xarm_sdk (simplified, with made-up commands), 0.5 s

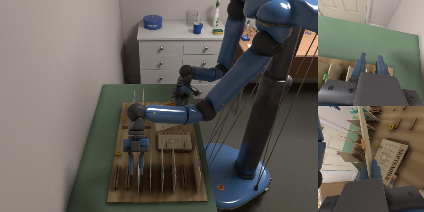R 419 167 171, 27 80 -54, 53 -59 -61, 6. L 600 548 190, 0 71 -71, 100 0 0, 26. Base. Camera 525 1143 973, -1 -79 -62, -100 2 0
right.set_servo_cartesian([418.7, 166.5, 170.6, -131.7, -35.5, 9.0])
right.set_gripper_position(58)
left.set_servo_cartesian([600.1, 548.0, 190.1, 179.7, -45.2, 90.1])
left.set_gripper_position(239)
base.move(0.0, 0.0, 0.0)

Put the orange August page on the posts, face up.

right.set_servo_cartesian([373.7, 235.7, 130.9, -109.2, -14.8, -25.3])
right.set_gripper_position(0)
left.set_servo_cartesian([600.1, 548.2, 189.9, 179.7, -45.1, 90.1])
base.move(0.0, -0.1, 0.0)
